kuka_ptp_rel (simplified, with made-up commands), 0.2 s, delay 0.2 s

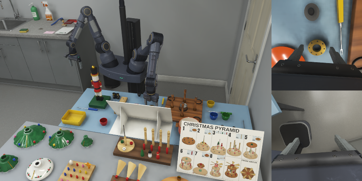R joints 10 1 -23 127 -24 43 -17, 271 -378 891, 0 0 -100, 0 -100 0, 110. L joints 45 32 7 103 -33 37 -14, 371 460 778, 0 0 -100, 1 100 0, 80. Torso joints 476. Base. Camera 1588 1106 1902, -69 -44 -58, -50 86 -6

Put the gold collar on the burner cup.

L: PTP_REL {A1 -0.04, A2 0.09, A3 -0.21, A4 -0.09, A5 0.44, A6 0.08, A7 -0.54}
L: GRIP(40.1)
